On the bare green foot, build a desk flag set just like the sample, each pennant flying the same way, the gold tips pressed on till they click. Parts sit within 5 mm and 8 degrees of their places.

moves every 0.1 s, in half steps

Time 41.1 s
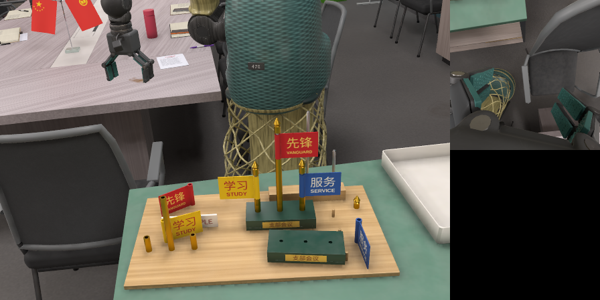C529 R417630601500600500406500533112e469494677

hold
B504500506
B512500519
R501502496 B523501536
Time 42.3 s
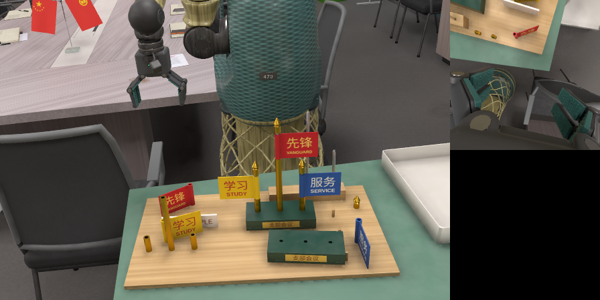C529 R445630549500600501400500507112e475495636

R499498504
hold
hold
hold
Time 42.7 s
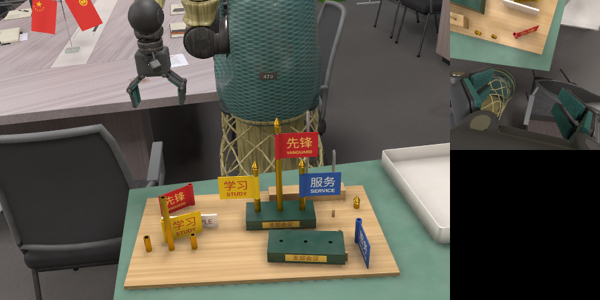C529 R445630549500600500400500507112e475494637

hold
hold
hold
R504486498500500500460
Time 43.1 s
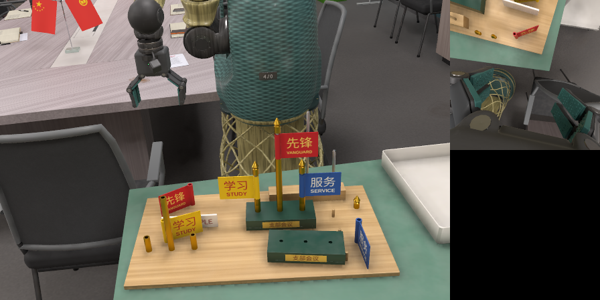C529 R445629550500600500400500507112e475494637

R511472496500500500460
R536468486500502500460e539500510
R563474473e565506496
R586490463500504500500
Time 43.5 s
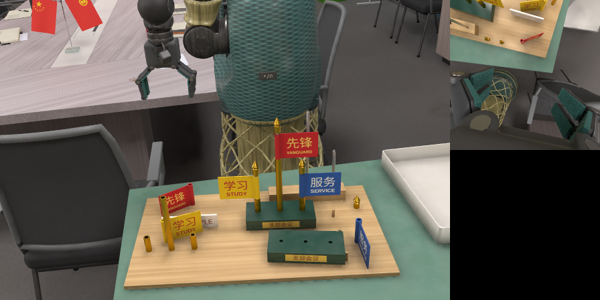C529 R455623545499600500400499508108e484495638

R595506459500506500500
R597516460501506498460
R597520460500506497460e535516469
R598522458498506499470e498510469
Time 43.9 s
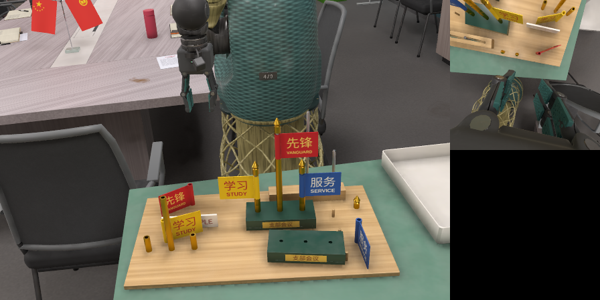C529 R476627536499600501401499513036e496498632

R596522457498506499500e485508466
R595520459500508497500e486512461
R598522458500508497500e490514457
R599522457498506499500e483516450
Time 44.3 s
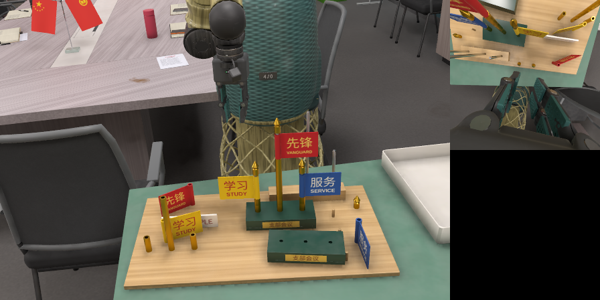C529 R498632526499600501402499519030e495501624

R596524457498506499500e487520446
R589532459498506499500e491526441
R584542462498504499500e506532442
R563548470e499530443
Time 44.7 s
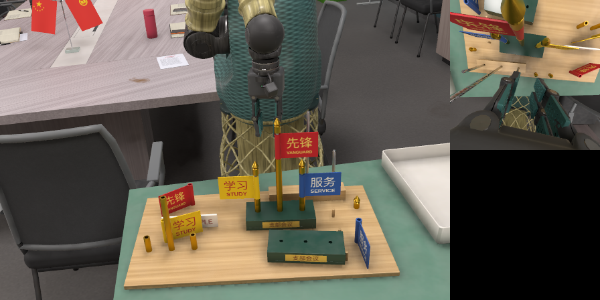C529 R517639518499600501402498522030e495507611

R540550482500502497500e493526451
R518540492e495518466
R505528497e499510483
R503516500e499506492
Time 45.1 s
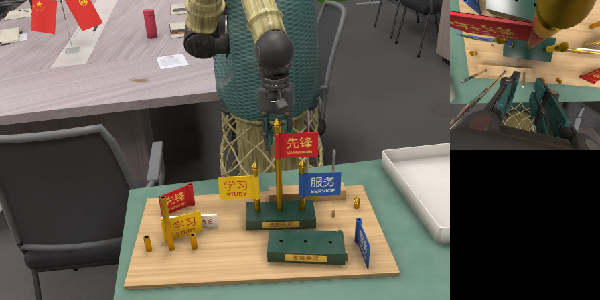C529 R520647516500600501403499523030e494511603

R500508500e500502497
R498504499
hold
hold
hold
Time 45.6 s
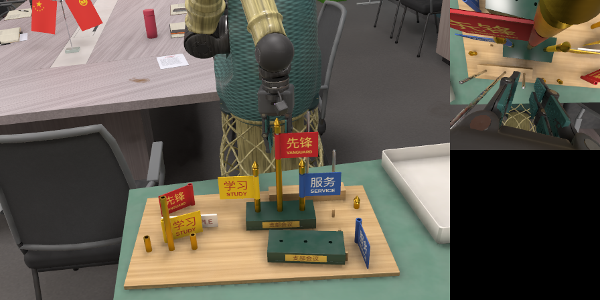C529 R520648515500600501403500523030e495512603

R500512500
R498526499
R498540499
R498544499
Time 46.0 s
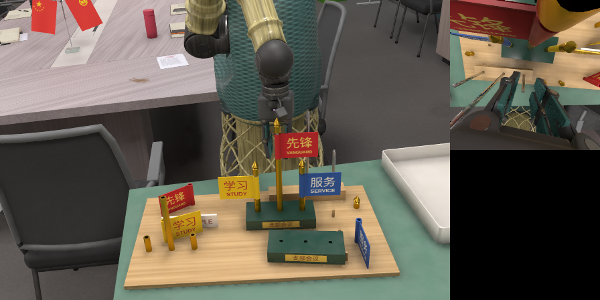C529 R520654515500600501403500523030e495514600

R500540500
R500532500
R500520500
R500510500
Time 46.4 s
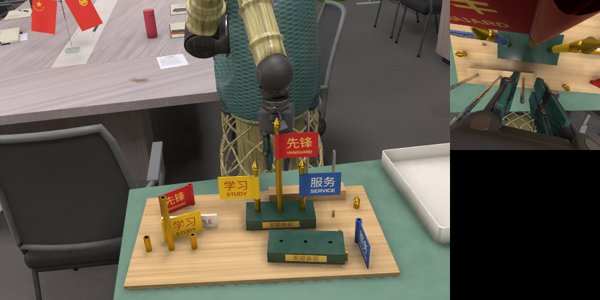C529 R520661515500600501403500523030e496517596

hold
hold
hold
R502500501500500500470
hold
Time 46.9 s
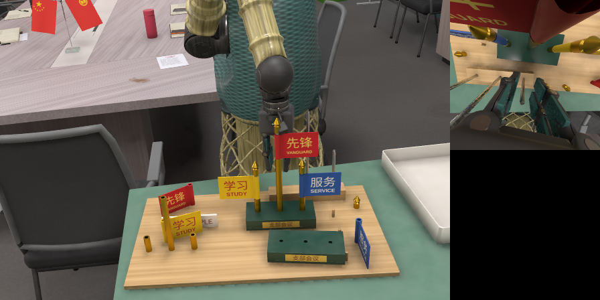C529 R520661515500600501403500523028e496517595

hold
hold
hold
hold
R500492500
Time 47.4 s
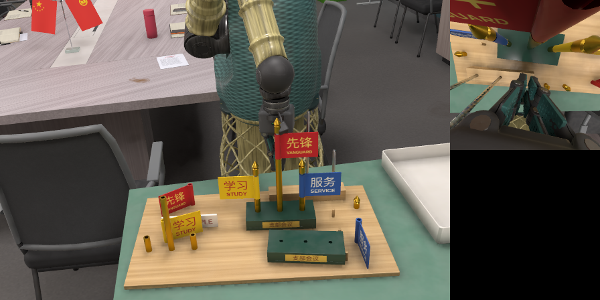C529 R520661515500600501403500523006e497517595

R500478500
R499464502
R499456502
R500446500
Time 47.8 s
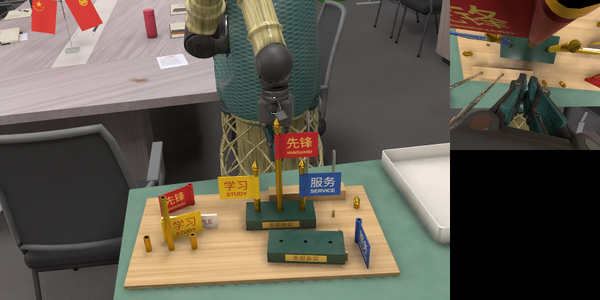C529 R520653515500600500403500523006e495514599

R500436500500502500500
R501420498500504500500
R503406500500508500500
R514404493502512501500e498476541
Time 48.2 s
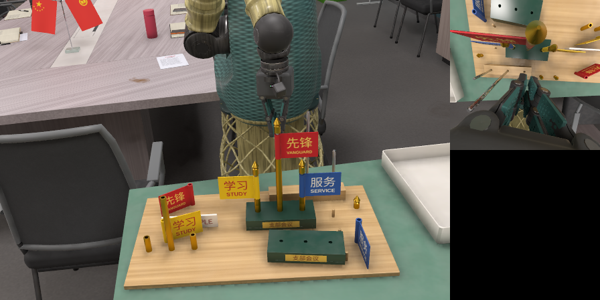C529 R521635515500600500404500527006e494508609

R534414479502514501500e488490516
R557434462500516500500e499506492
R575454451500518500500e511520470
R586470442500518500500e511532448
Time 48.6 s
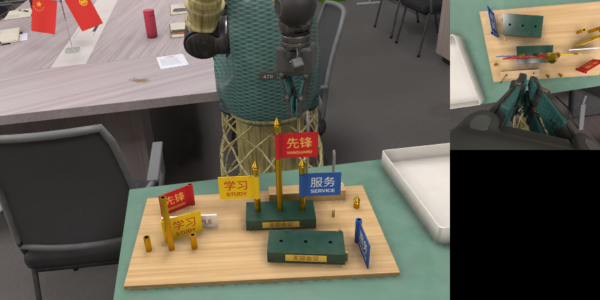C529 R534621506499600500408499539006e494509608

R585484434500518500500e519542436
R570500420498520499500e518552425
R551516409498520499500e513564416
R525530402498518499500e515570417
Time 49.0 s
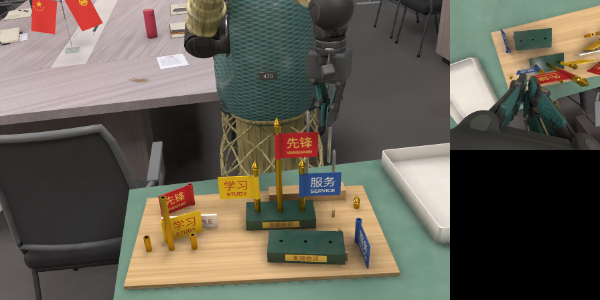C529 R547621488499600501415499552006e498520592

R502542401498516499500e515574423
R488552404497512500500e509574426
R478560406497510500500
R475568417497508500500
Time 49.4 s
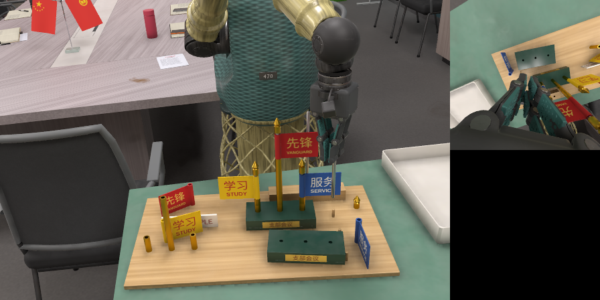C529 R544632468499600501420499560006e500537575

R479576431
R484572449
R491562471
R496546489
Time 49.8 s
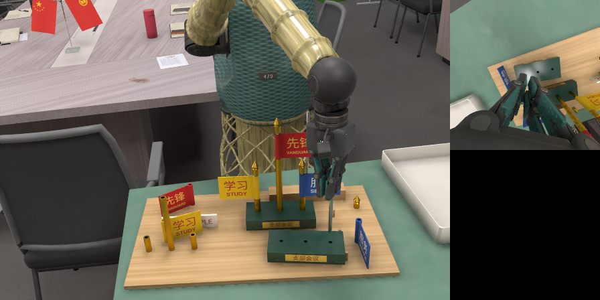C529 R541647458499600500420499560006e500550565

R500530497
R500516500
R500510500
hold
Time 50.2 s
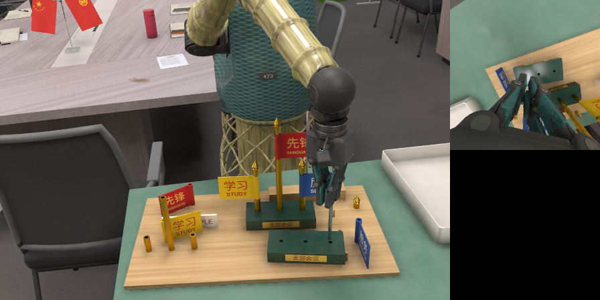C529 R541650458499600500420499560006e501552564

R502502501
hold
hold
hold
R502504507
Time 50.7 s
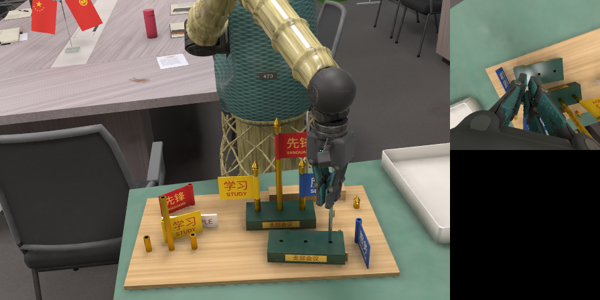C529 R541651458499600500420499560006e501552564

R504510511
R505510510
R503506503
R502506501
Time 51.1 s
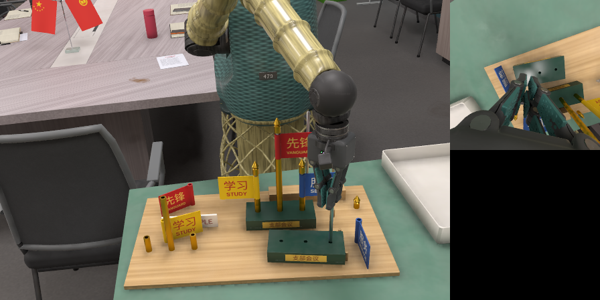C529 R542653460499600500420499560006e501552564

R500508500
R500510500
R500510500
hold
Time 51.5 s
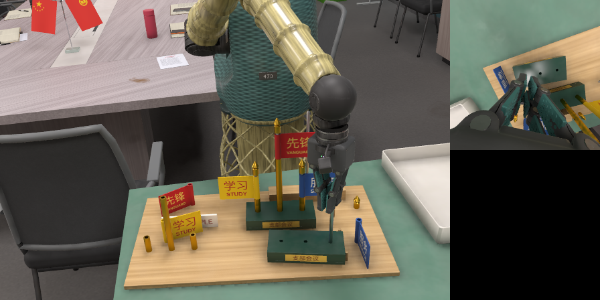C529 R542655460499600500420499560006e501553564

hold
hold
R499508502
R499516502
R500518500
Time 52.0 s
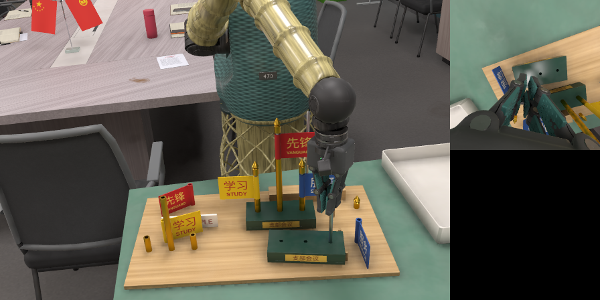C529 R542657460499600500420499560006e501553564

R500514500
R500510500
R500506500
hold
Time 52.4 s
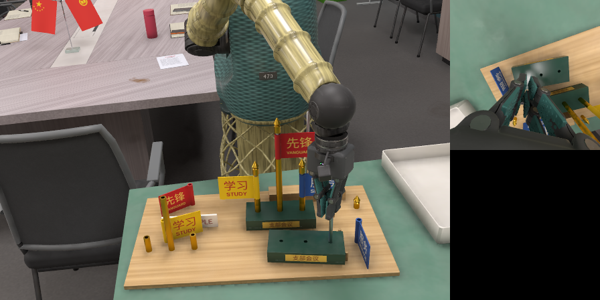C529 R542659460499600500420499560006e502554563

hold
R500502500500500500523
hold
hold
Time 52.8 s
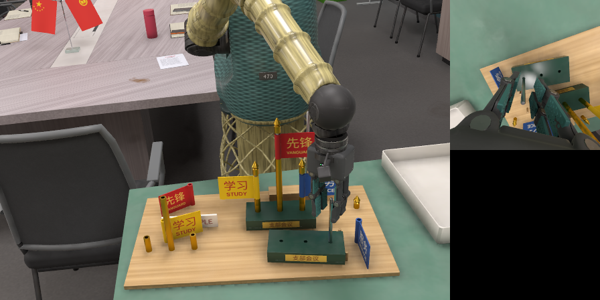C529 R542659460499600500420499560030e502554563

hold
R500492503
R502478501
R498460499
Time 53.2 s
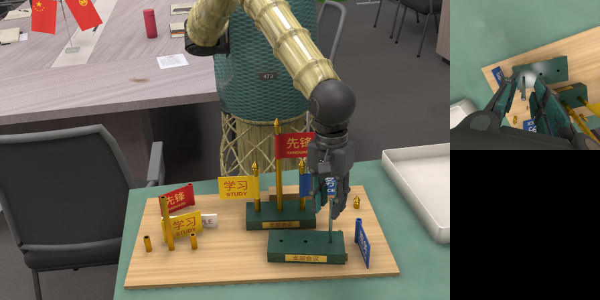C529 R542656460499600500420499560030e502553564

R496444499
R477442496
R448456486500502500500
R422478477e448494492
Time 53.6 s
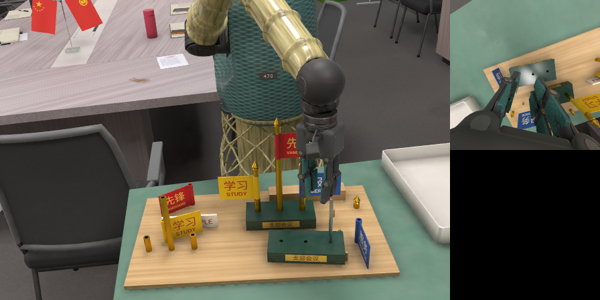C529 R534645458499600500421499561030e498549566

R405496469500504500500
R397506468500506500500
R396512470500506500500
R396516470500506500500
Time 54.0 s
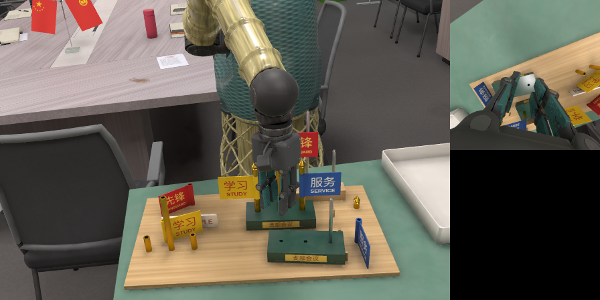C529 R512647451499600500423500564030e485550562

R398520471500506500500
R398522474500506500500
R398520477500508500500
R397520484500508500500
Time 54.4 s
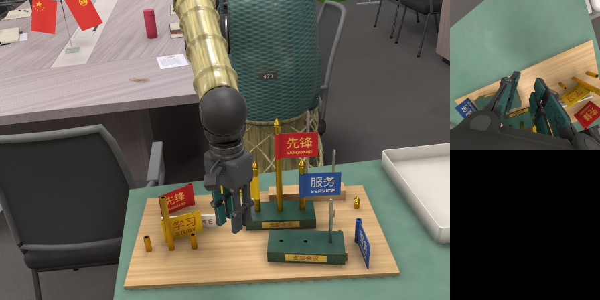C529 R489652446500600500427500568030e474555559

R396524491499508502500e443512492
R394522500499508502500e439504500
R396522512500508500500e441496507
R401522528500506500500e443484514
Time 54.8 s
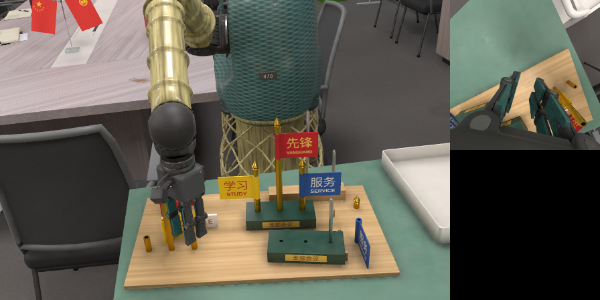C529 R466657447500600500431500572030e460556558

R405520541499506502500e445472523
R413518557499506502500e445462532
R422520570502506501500
R428524575
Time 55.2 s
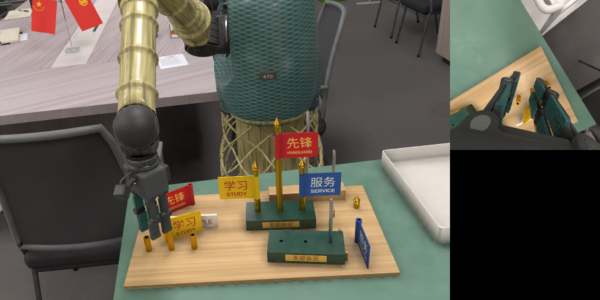C529 R447662460499600500434500575030e448548565

R434532575500502500500
R444540563
R460548545
R476544524
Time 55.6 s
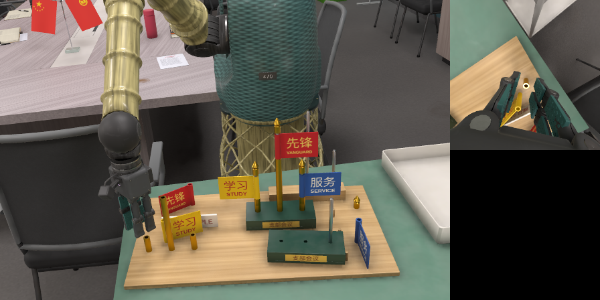C529 R436672473500600500434500575030e440544571

R491532511
R499520504
R502512501
R500506500
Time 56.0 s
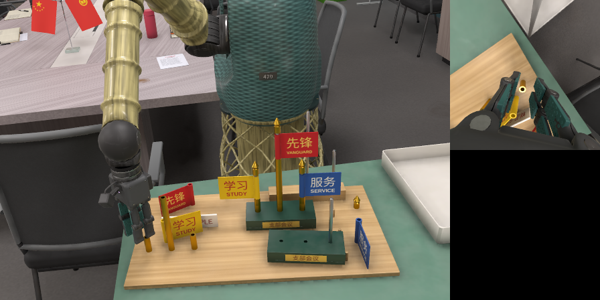C529 R435676473500600500434500575030e439545570

R500502500
hold
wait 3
R503500500
hold
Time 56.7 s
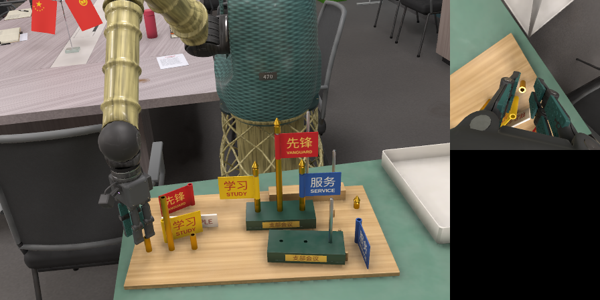C529 R435676473500600500434500575030e439546569

hold
hold
R501506498
R501514498
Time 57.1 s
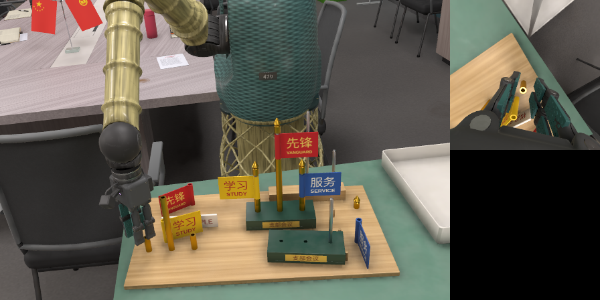C529 R436677473500600500434500575030e439546569

R501522498
R501526498
R500524500
R500520500
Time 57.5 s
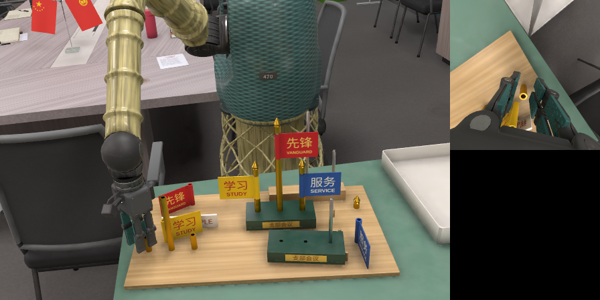C529 R435682473500600500434500575030e439549567

R502512501
R502504501
hold
hold
R500500500500500500470
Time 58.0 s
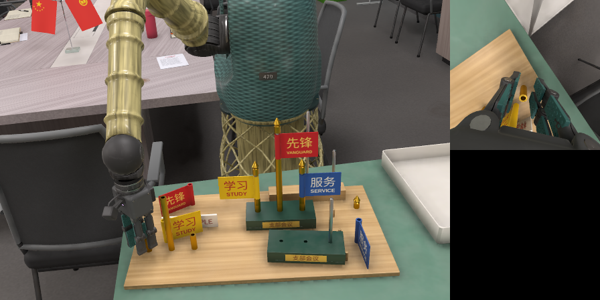C529 R436683473500600500434500575030e439550566

hold
hold
hold
R502492501
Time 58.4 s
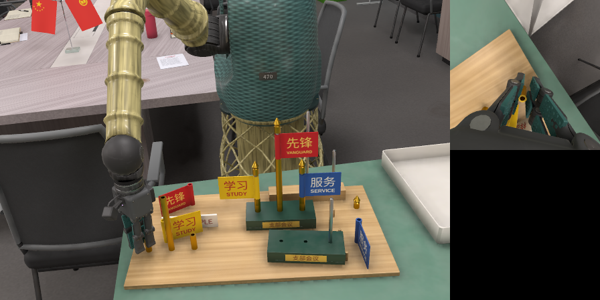C529 R435684473500600500434500575014e439550566

R502480501
R500466500e495484512
R500456500e495480514
R507446492e504478514
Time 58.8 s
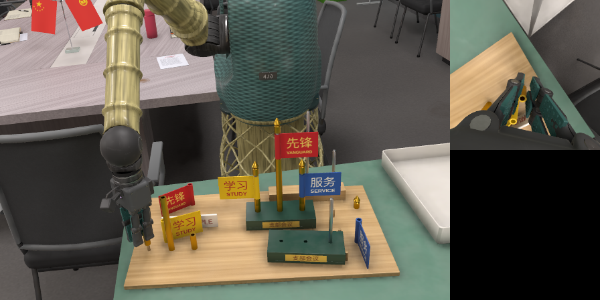C529 R435677473500600500434500575014e439547569

R519436482e513482509
R535434464e524492497
R550442443502498501500e534510482
R562456429502494501500
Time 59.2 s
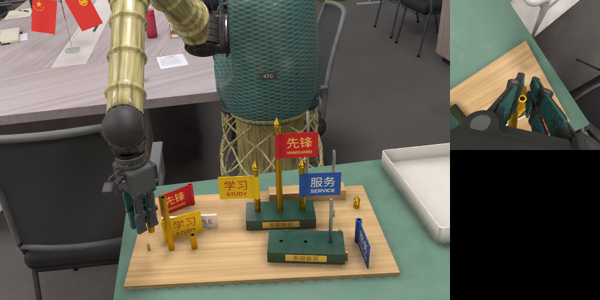C529 R442663465499600500434499575014e444545568

R569470425500490500500
R575472430498486499500
R583472442498484499500
R592470456498480499500
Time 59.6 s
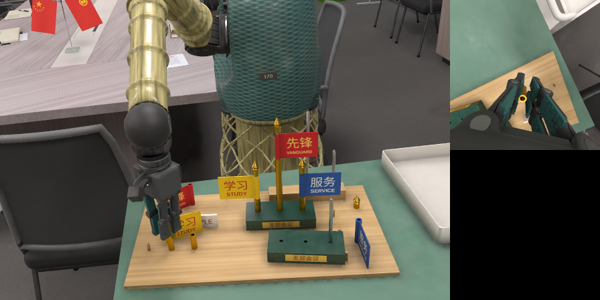C529 R459657450500600501427499568014e454553561

R599470470499478502500
R600470484499478502500
R600470495498478499500
R601468504500476497500
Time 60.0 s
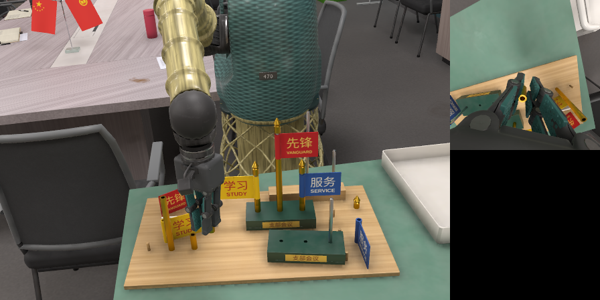C529 R480650445499600500416499555014e466555559

R603468510500476500500
R604470515500476500500e542488507
R603470519500476500500
R598472522501478498500
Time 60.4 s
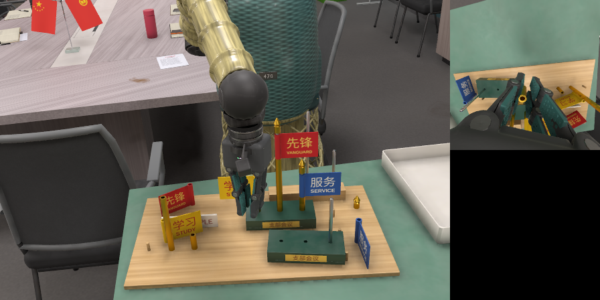C529 R503644448499600500408499538014e476552560

R599472523501480498500
R602474523500480500500
R604478525500482500500
R601486525500484500500
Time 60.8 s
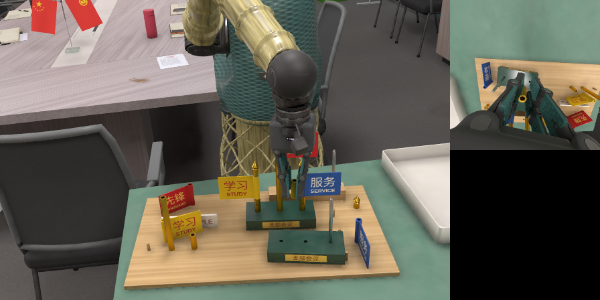C529 R526638453499600500403499524014e487550563

R595494522501488498500
R579506519501492498500
R553518512e520512499
R526522507
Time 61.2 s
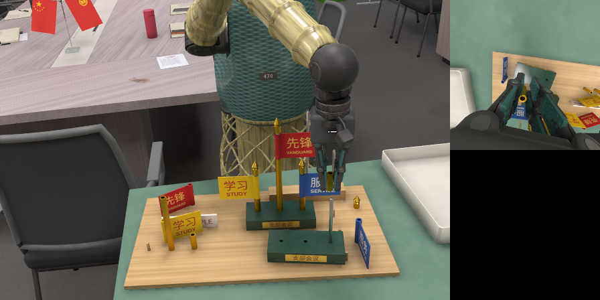C529 R543639457499600501402499518014e496552563

R509520502
R502514501
R502508501
R500504500
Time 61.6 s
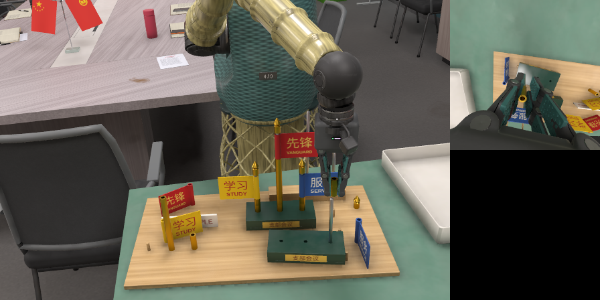C529 R544643457499600501402499518014e496553563

hold
R500502500
hold
hold
